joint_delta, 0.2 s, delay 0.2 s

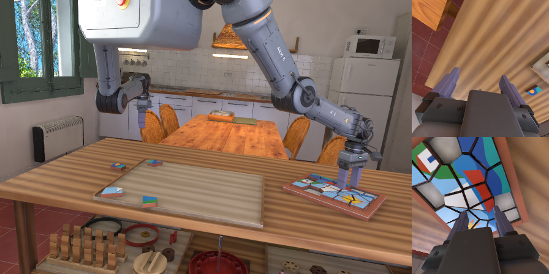R joints 36 11 14 40 -3 -78 -84, 593 -423 57, 0 0 -100, 93 -37 0, 59. L joints 5 4 35 97 3 -104 -72, 390 494 133, 0 0 -100, -57 -82 0, 94. Torso joints 596. Base. Camera -488 -644 423, 75 62 -23, 65 -76 7

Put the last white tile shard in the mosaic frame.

R359451505754461394487500 B500500500
